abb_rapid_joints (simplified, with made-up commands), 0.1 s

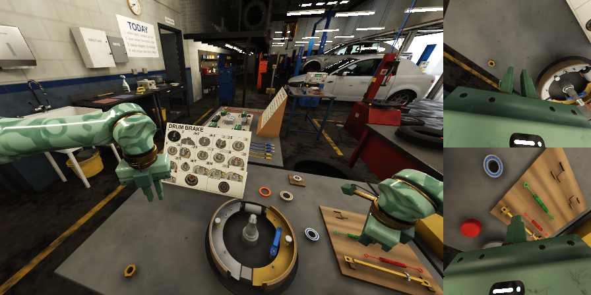R joints 108 58 -112 112 -125 91 -30, 469 -307 965, 12 -9 -99, 83 -54 15, 0. L joints 119 64 -102 125 -114 110 -127, 387 273 1069, 1 0 -100, 47 -89 1, 16. Torso joints 335. Base. Head 14 31. Camera 155 22 1395, 83 21 -51, 25 -97 0
T_ROB_R: MoveAbsJ [108.3,58.0,-112.3,111.6,-124.7,90.9,-29.6], v10, fine, tool0;
T_ROB_R: g_MoveTo 0.0;
T_ROB_L: MoveAbsJ [118.5,63.9,-101.9,125.4,-114.2,110.0,-127.3], v10, fine, tool0;
T_ROB_L: g_MoveTo 16.0;
Set_torso [334.6];
Set_base [0.0,0.0,0.0];
Set_head [14.4,30.6];

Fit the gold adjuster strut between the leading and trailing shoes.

T_ROB_R: MoveAbsJ [108.6,60.2,-113.1,112.6,-124.7,89.4,-35.0], v100, fine, tool0;
T_ROB_L: MoveAbsJ [118.5,63.8,-101.9,125.4,-114.2,110.0,-127.1], v10, fine, tool0;
Set_base [-0.1,0.2,0.0];
